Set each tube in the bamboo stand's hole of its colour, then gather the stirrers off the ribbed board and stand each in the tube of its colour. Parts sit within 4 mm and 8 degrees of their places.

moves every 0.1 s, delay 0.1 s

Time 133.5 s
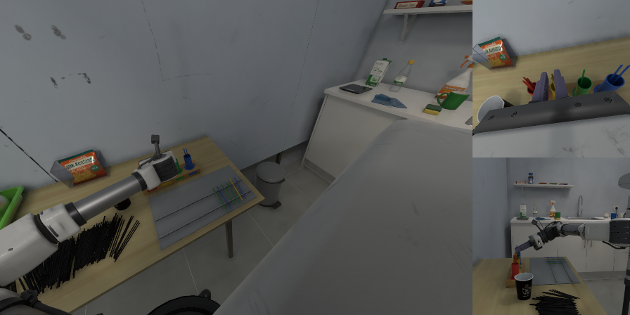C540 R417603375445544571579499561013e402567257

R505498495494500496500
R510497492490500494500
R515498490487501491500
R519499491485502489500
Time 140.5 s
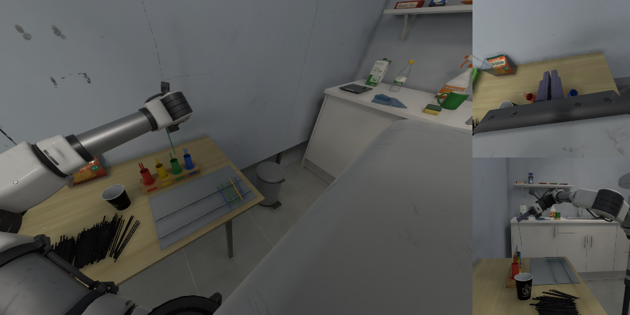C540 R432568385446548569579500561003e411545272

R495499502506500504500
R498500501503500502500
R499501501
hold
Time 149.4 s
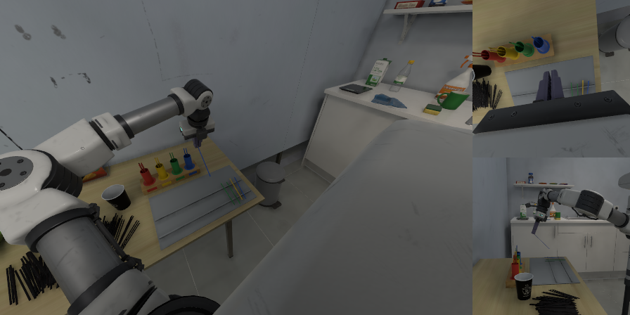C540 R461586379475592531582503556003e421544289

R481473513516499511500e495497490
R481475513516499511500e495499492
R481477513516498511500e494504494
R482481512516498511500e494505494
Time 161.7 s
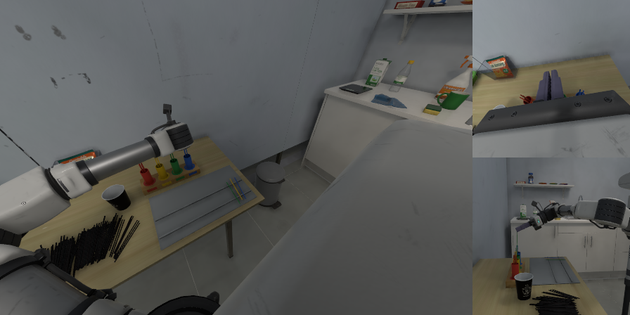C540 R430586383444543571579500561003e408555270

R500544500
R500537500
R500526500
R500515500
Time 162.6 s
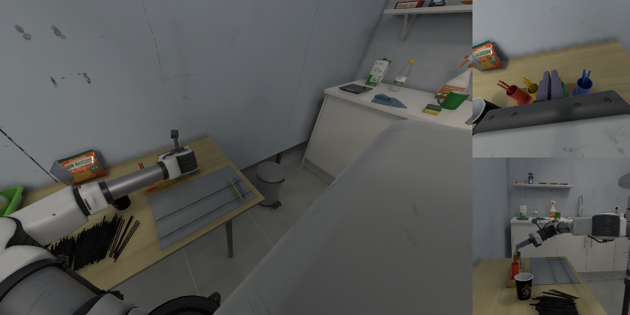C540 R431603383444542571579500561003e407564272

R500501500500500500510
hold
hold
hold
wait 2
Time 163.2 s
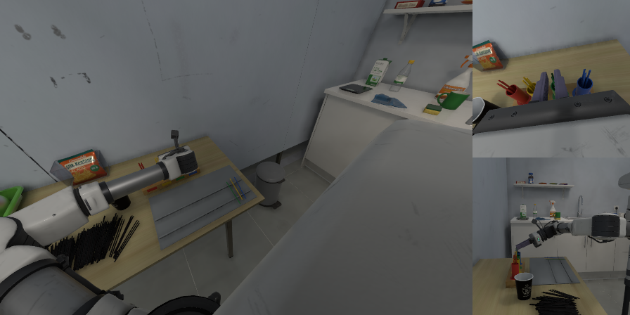C540 R431603383444543571579500561013e407564272

hold
hold
R502499498497500498500
R505498495494501496500
R510497492490501494500
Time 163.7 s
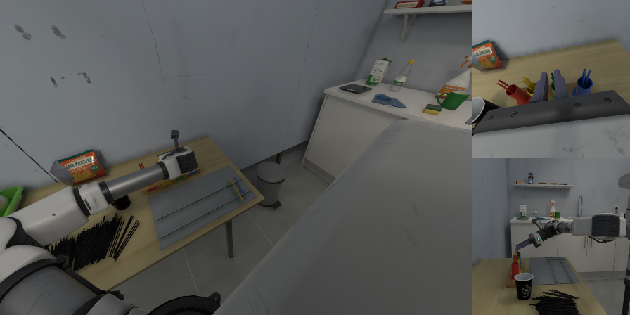C540 R431603383445545570579500561013e407563272

R515498490486501491500
R520500491484502490500
R523502492484502489500
R525505494484502489500
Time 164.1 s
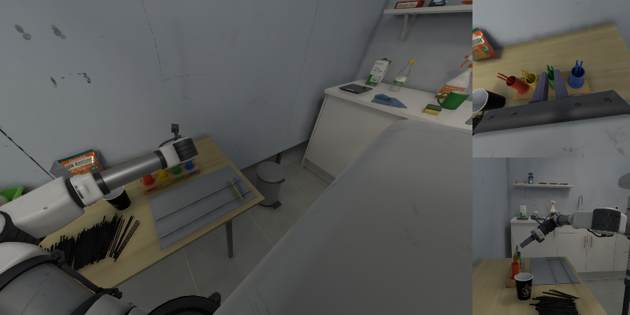C540 R438603379454564561581502559013e408558274

R527506495483502489500e508500519
R529508497483501489500
R530510498483501489500
R531513499483502489500
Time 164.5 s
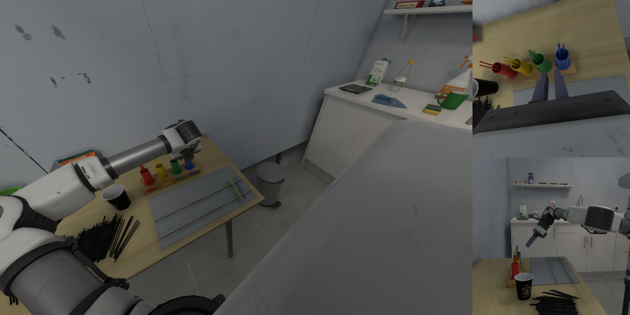C540 R449606377466583544582503557013e412559283

R531513499484502489500
R532514500484502489500
R532515501484502489500
R531516501483502490500
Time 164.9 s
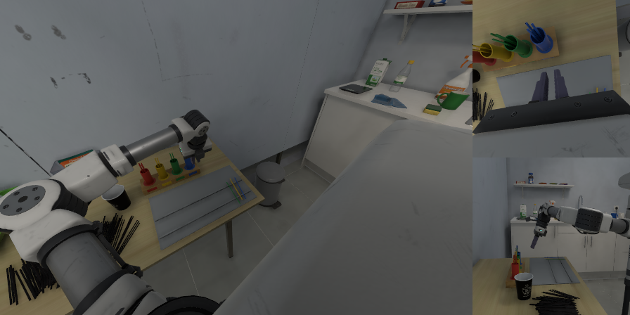C540 R464612377483596521585503553013e418562293

R530516501483502490500
R529516501484501489500
R528516500484501489500
R526516500484502489500
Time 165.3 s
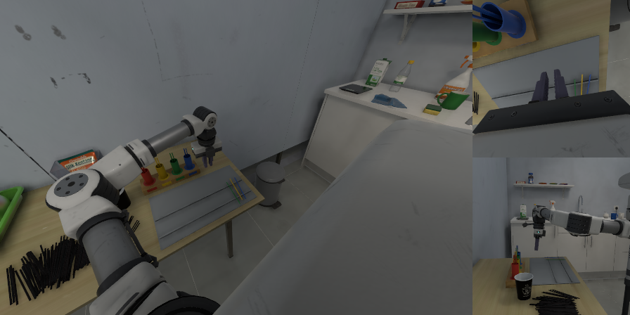C540 R476618377498600497586503550013e426567304

R525516499484502489500
R522516498484502489500
R520515497484502490500e520508517
R516513497485502490500e518505514
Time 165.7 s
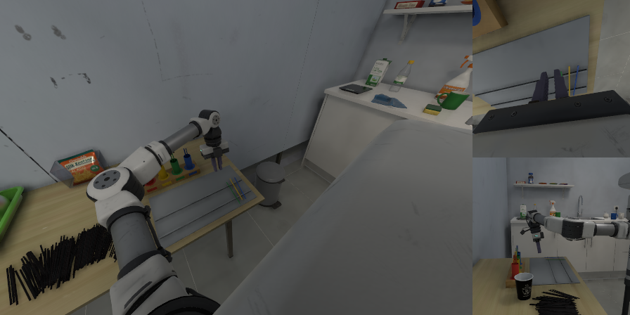C540 R484624376511597477588501548013e435573312

R512510497487501492500e516503512
R507509497491501494500e510501507
R504507497e503498502
R502505498
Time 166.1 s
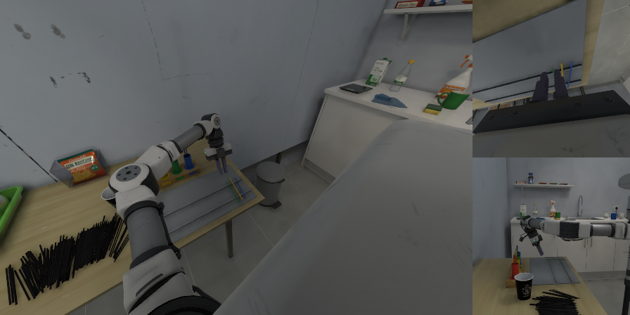C540 R489628375520590461589500546013e439573315

hold
hold
hold
hold
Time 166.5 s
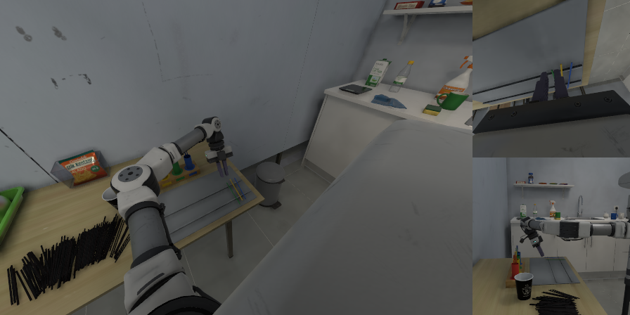C540 R489630374520590461589500546013e439575315

R500500500
R500502499
R503509495
R505516491
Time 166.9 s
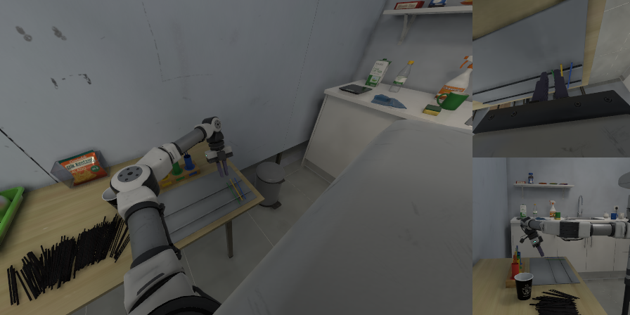C540 R489631374520590461589500546013e438575315

R504518492
R503516495
R502511498499500500500
R500506499
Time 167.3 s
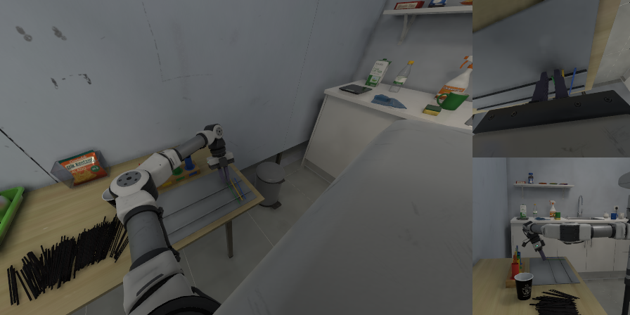C540 R491638371520590461589500546013e437579314

R500502500
hold
R500501500500500500487
hold
hold
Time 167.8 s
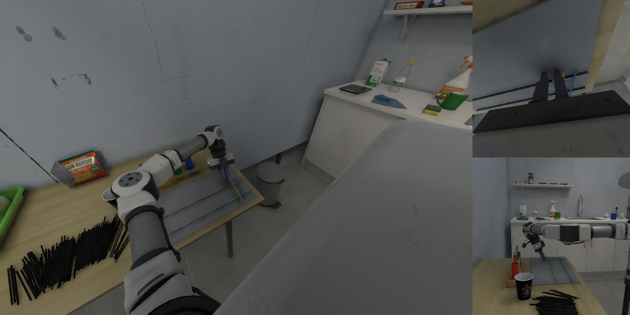C540 R491638371520590461589500546005e437579314

hold
hold
hold
R499494500502500501500
R497485501504499503500
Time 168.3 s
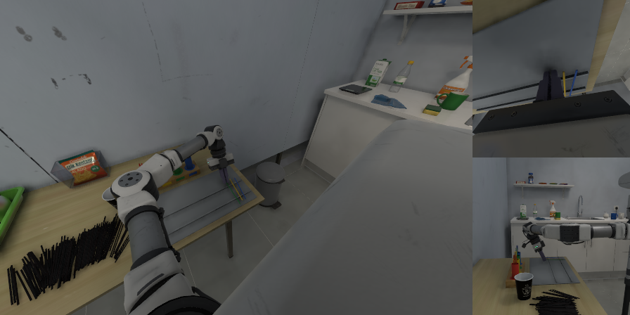C540 R491637371520590461589500546003e437578314

R493473503509499506500
R489465504513499508500
R485460504515498510500
R482459505516498510500
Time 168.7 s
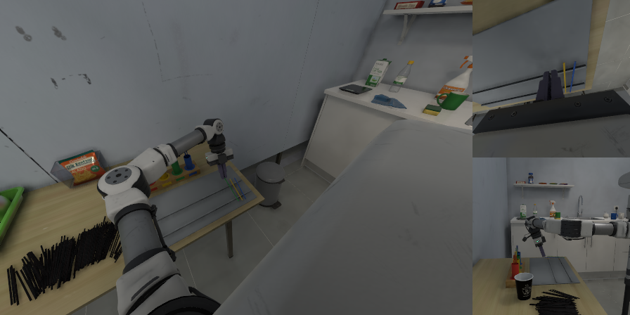C540 R487626373512596474588502547003e432567310

R480460505516498510500
R478460505516498510500
R475460505516498511500
R474460506516499511500
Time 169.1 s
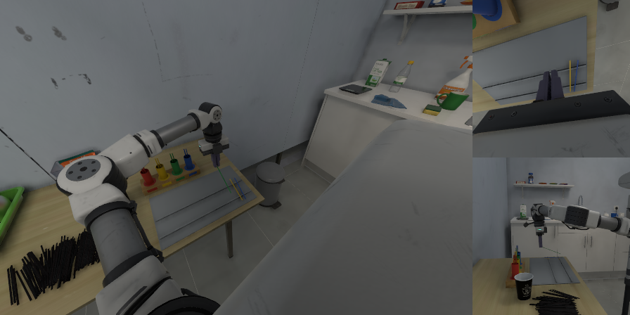C540 R479610375498600497586503550003e427554301

R473462506516499511500
R472463506516498511500
R471464506516498510500e490487478
R470465506516498510500e489493479
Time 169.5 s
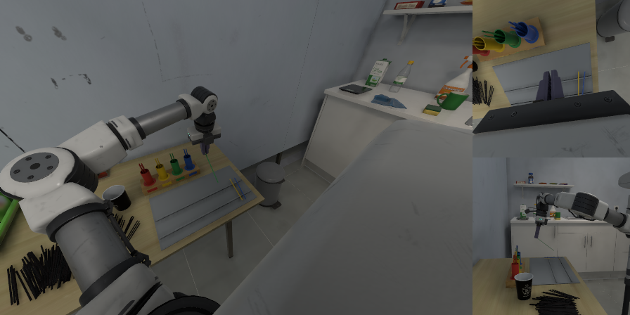C540 R467594377482596520584504553003e423545292

R469468506516498511500e488497480
R469469505516498511500e487501481
R470473505516498511500e488502481
R470476506516498511500e489499480
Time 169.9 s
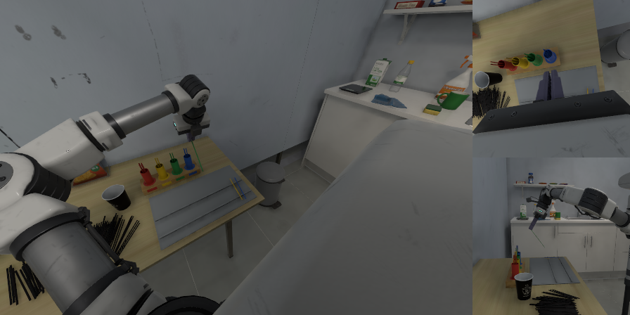C540 R454580380468586541583504556003e418544284

R471478506516498511500e488504482
R472480505517498511500e487511484
R473484504517498510500e488511484
R475487504516499511500e490506483
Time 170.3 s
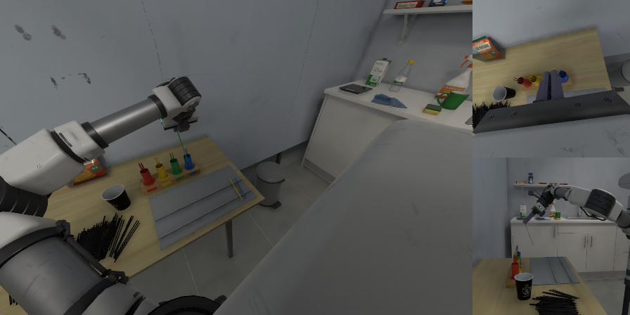C540 R443571382455568558580502559003e413546277

R478491504515499510500
R481496503514499509500
R487498502510499506500
R493499501506499504500
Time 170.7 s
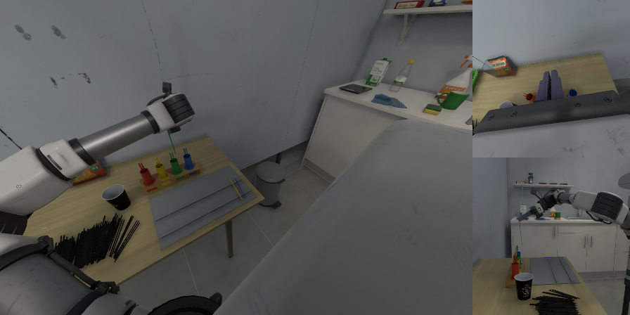C540 R434568383446548569579500561003e410548271

R497499501503499502500
R499501500
hold
hold
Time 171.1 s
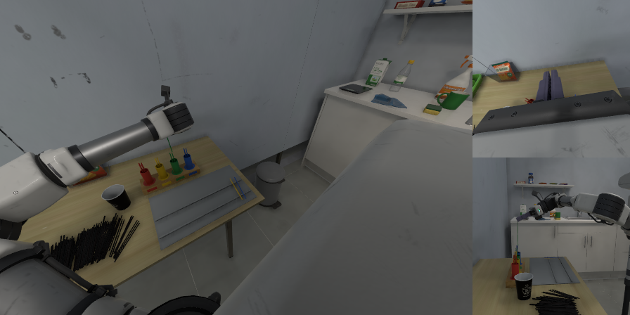C540 R433568384444544571579500562003e410548271

R500508500
R499519500
R499534501
R499546501
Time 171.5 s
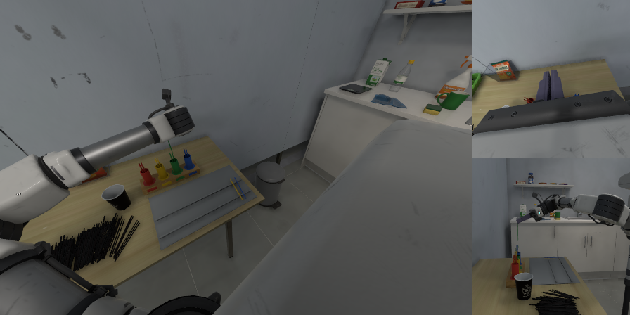C540 R432573384444544571579500562003e409551271

R500551500e495525504
R499551500e495528504
R500545500
R500537500
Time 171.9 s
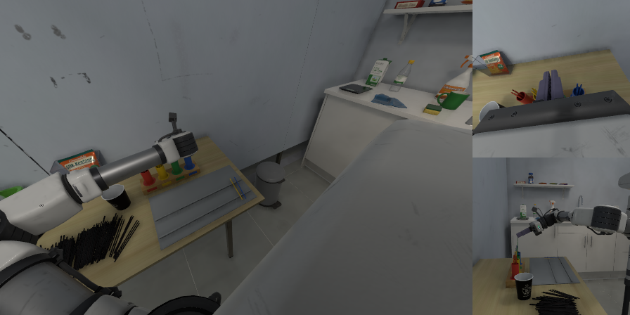C540 R432593384444544571579500562003e407562273

R500525500
R500515500
R500507500
hold
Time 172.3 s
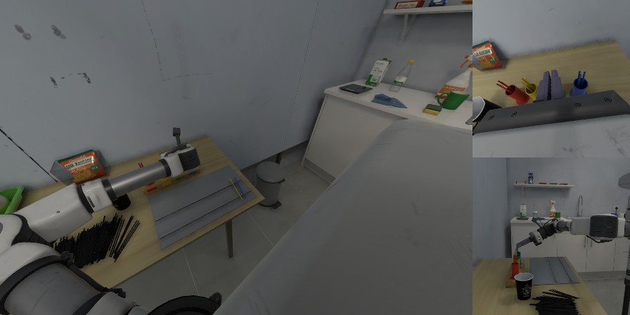C540 R433602384444544571579500562003e407565274

R500501500
hold
hold
R500501500500500500510
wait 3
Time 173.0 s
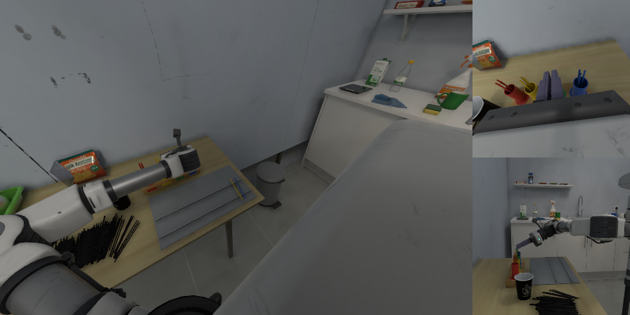C540 R433603384444543571579500562011e407566274

hold
hold
hold
R502499498497500499500
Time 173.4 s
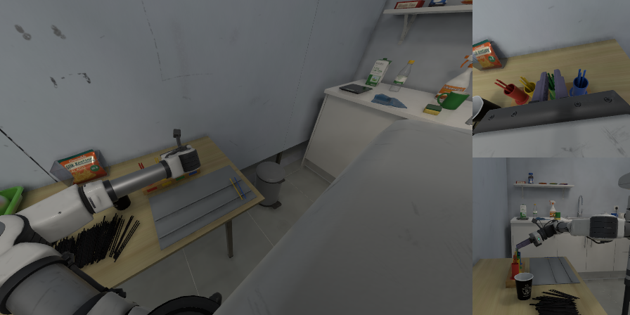C540 R433603384444544571579500562013e407565274

R505498495494501497500
R510497492490501494500
R515498491486502491500
R521500492484502490500
